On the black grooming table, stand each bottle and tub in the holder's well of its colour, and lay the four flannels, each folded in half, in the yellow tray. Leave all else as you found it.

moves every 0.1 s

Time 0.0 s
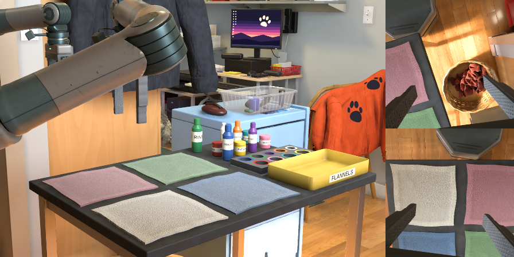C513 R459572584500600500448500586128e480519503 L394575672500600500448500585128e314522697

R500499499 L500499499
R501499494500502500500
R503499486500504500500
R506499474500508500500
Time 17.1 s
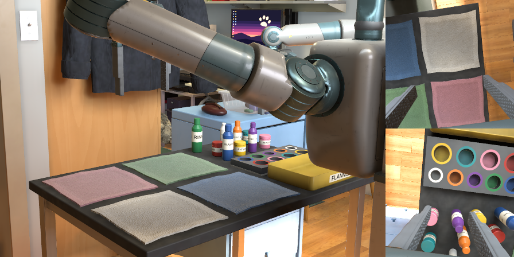C513 R569595717500600499421499438070e653522704 L468555585500600500423500436128e455502501

R500533549501500500491
R499535542
R500536531
R500537520
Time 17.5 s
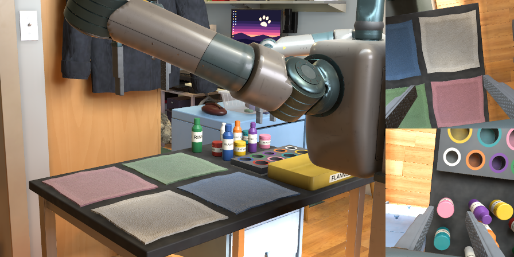C513 R569607732501600499421500438061e649529706 L468555585500600500423500436128e455502501

R500536510
R500535504
R500531501e495513501
R501527499
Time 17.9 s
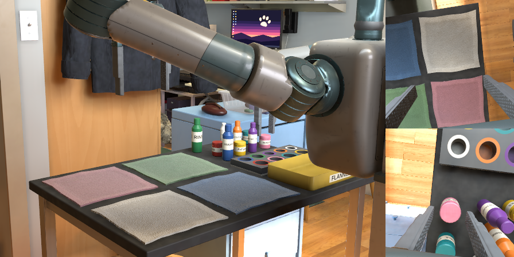C513 R569619734500600499422500438061e647535706 L468555585500600500423500436128e455501501

R501520499
hold
hold
hold
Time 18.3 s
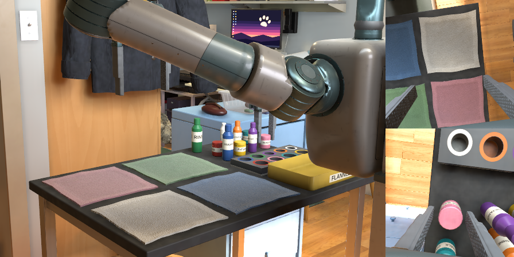C513 R569625734500600500421500438061e647537707 L468555585500600500423500436128e455501501

hold
R501499499500500500495
hold
hold
R500499499500500500495
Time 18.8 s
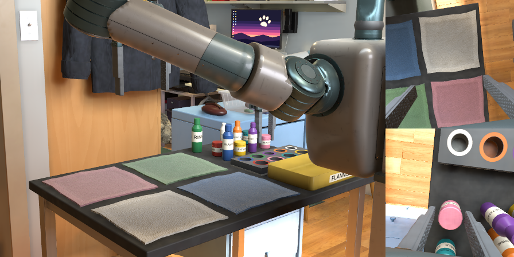C513 R569625734500600500421500438056e647537707 L468555585500600500423500436128e455501501

hold
R500499500501500500495
hold
R501499499500500500495
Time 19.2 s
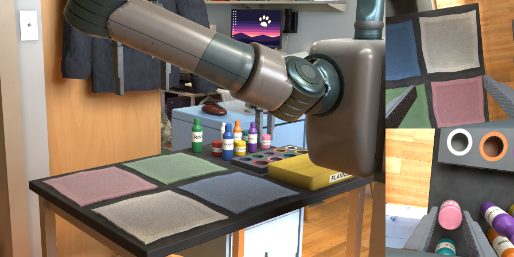C513 R569625734501600500422501438046e647537707 L468555585500600500423500436128e455501501

R501499499
R501499499500500501495
hold
hold
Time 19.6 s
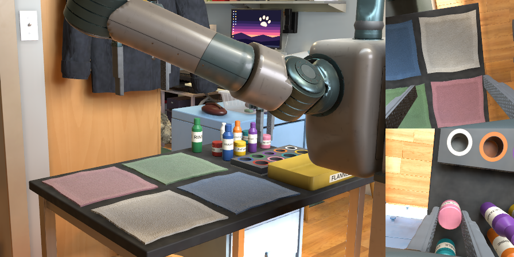C513 R569625734500600500422500438041e647537707 L468555585500600500423500436128e455501501

hold
hold
R501490500
R501480499500501500500
R503468496
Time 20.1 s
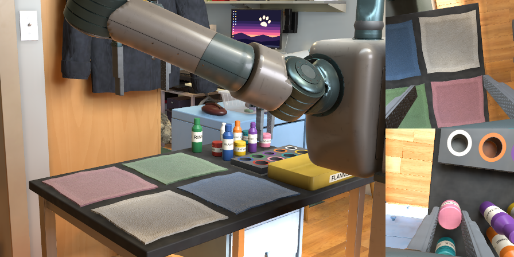C513 R569622734500600500421500438041e648536707 L468555585500600500423500436128e455501501

R506463490
R514470477500500499500
R522480463
R524491451e529491496
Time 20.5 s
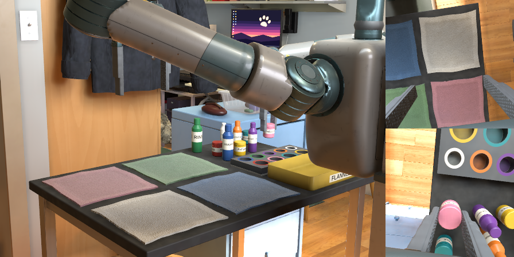C513 R572613728500600501421501439041e654532706 L468555585500600500423500436128e455501501

R521496445
R511499440 L501499499
R502499439
R494500438
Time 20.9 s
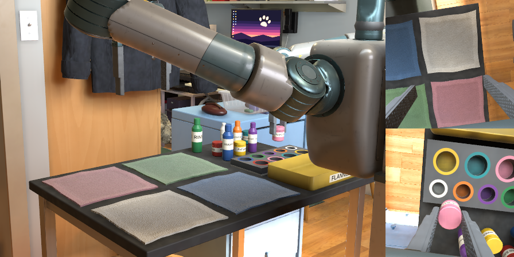C513 R577612709500600501421501439041e661530705 L468555584500600500423500436128e455502501

R490500438
R488500438e477494502
R488500439
R489500441
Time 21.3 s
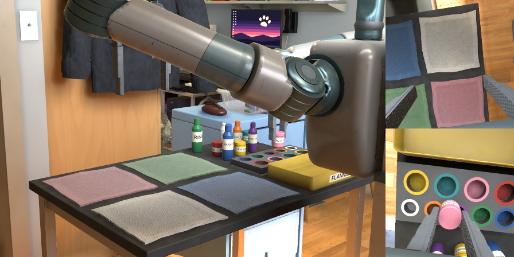C513 R573612691501600501421501439041e654528705 L468555584500600500423500436128e455501502

R490503446
R493509461
R496514476
R499512489
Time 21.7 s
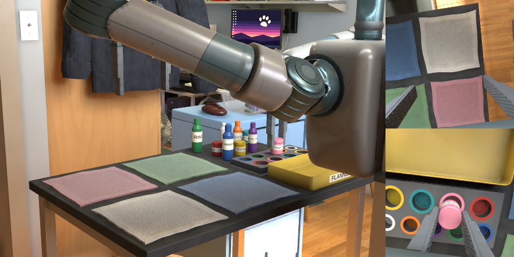C513 R570614674501600501421501439041e646529706 L468555584500600500423500436128e455501501

hold
hold
hold
hold
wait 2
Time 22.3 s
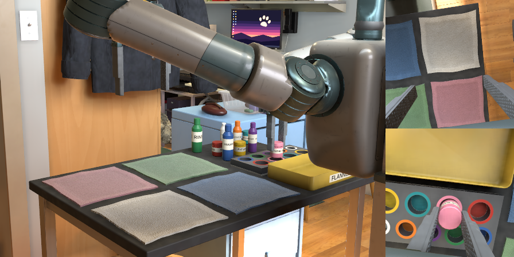C513 R570616673501600500421501439041e645530706 L468555584500600500423500436128e455502501

R501500501
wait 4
R502500500
R502502501
R502504500
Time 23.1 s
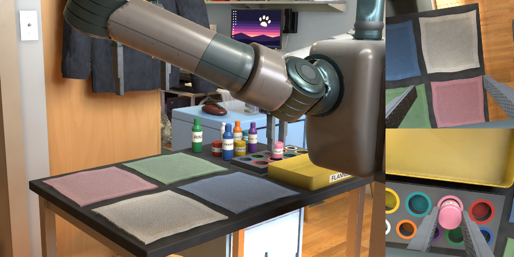C513 R570617674501600500421501439041e646530706 L468555584500600500423500436128e455502501

R501505500
R501506500
R501506500
R501506499
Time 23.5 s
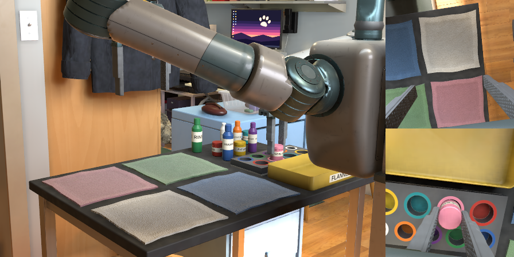C513 R570619674501600500421501439041e646531706 L468555584500600500423500436128e455502501

R501506499
R501507499e499502501
R501507500e497501500
R501505500
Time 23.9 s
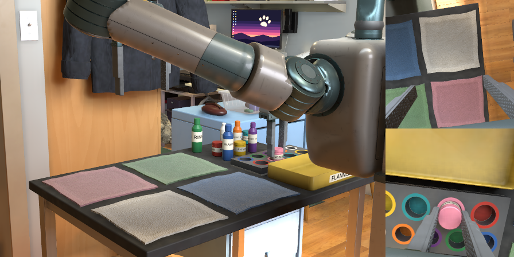C513 R570622674501600500421501439041e645532706 L468555584500600500423500436128e455501501

R500504500
R501503499
R501503499
R501503499
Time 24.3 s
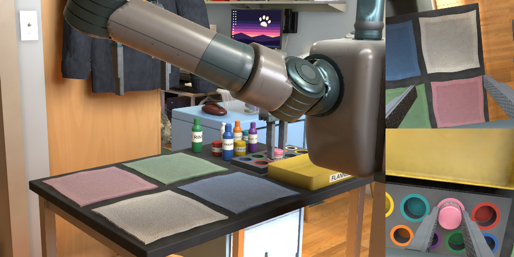C513 R570623674501600500421501439041e645533706 L468555584500600500423500436128e455502501

R501503500
hold
R501499500
hold
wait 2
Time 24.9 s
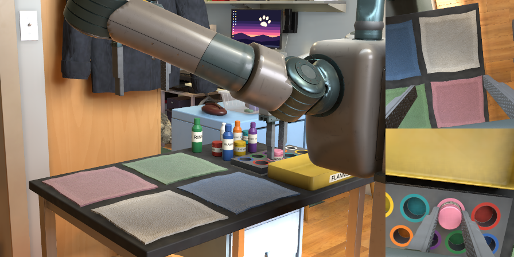C513 R570623674501600500421501439041e645533706 L468555584500600500423500436128e455502501

hold
hold
R501499499500500500513
hold
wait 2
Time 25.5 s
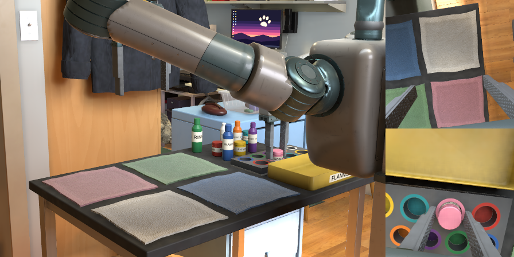C513 R570623674501600500421501439054e645533706 L468555584500600500423500436128e455501501

R500491500500500501500
R501481501
R502470504
R503464511
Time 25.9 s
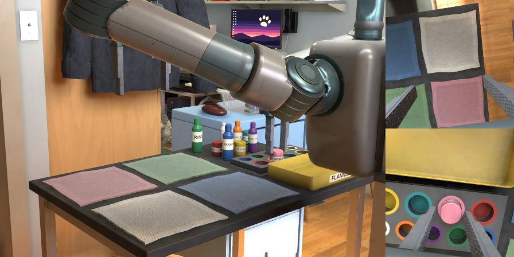C513 R570617675500600500421500439054e646531706 L468555584500600500423500436128e455502501

R506470527
R509482544500500500503
R512492555e528500498
R513497561e525502498
